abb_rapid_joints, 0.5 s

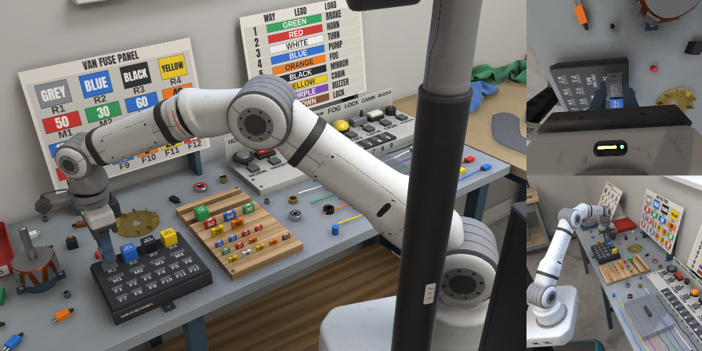R joints -63 48 65 0 68 133, 362 603 77, -1 -1 -100, 94 35 -1, 27. Torso joints 447. Camera -521 417 725, 85 -14 -50, -20 -98 -5
MoveAbsJ [-63.3,47.6,65.3,0.2,67.7,132.9], vmax, fine, tool0;
g_MoveTo 26.6;
Set_torso [447.1];

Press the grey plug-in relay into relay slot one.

MoveAbsJ [-63.2,48.6,65.8,0.2,66.2,133.3], vmax, fine, tool0;
g_MoveTo 0.0;
